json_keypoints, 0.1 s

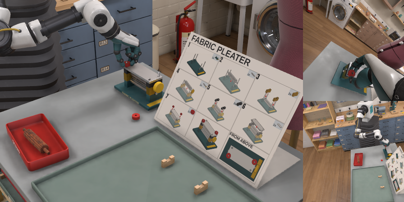R 428 -336 111, 0 0 -100, 89 46 0, 16, tips 12 32 124, 24 64 125, 6 63 125, -10 40 59, -21 40 54. Base. Camera 433 -1702 786, 5 85 -52, 100 -6 0
{"arm": {"points": [428.2, -335.9, 230.6, 411.5, -344.2, 110.7, 443.7, -327.4, 110.5], "thumb": [12.3, 32.2, 123.8], "index": [24.0, 63.8, 125.4], "middle": [6.2, 63.3, 124.9], "ring": [-9.8, 40.3, 59.2], "little": [-21.2, 39.7, 53.8]}, "base": [0.0, 0.0, 0.000]}

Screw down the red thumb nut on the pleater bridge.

{"arm": {"points": [427.1, -335.3, 231.4, 416.9, -335.5, 111.3, 438.2, -334.7, 111.4], "thumb": [17.1, 49.9, 117.8], "index": [22.0, 53.3, 122.4], "middle": [5.7, 54.9, 121.4], "ring": [-9.8, 41.2, 58.0], "little": [-21.2, 40.7, 51.8]}}
